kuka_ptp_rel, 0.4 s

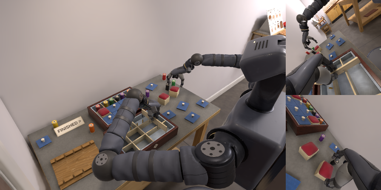R joints 84 70 -86 106 -106 53 -157, 558 -315 90, 0 0 -100, 95 30 0, 68, tips 15 5 124, 24 89 126, 6 89 125, -10 40 66, -22 39 59. L joints 72 38 -71 107 98 -68 -29, 447 36 94, -2 -3 -100, 6 100 -3, 0, tips 15 -38 124, 25 -53 126, 6 -54 125, -10 -42 56, -22 -41 51. Torso joints 647. Base. Camera 11 584 776, 55 -58 -60, -73 -69 0

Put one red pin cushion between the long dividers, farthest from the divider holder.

R: GRIP(68.2)
L: PTP_REL {A1 -0.29, A2 -0.02, A3 -0.10, A4 -0.24, A5 -0.01, A6 0.12, A7 -0.33}
L: SET_thumb({thumb_x 1.6, thumb_y -1.0, thumb_z -0.1})
L: SET_index({index_x -1.0, index_y 0.8, index_z -0.3})
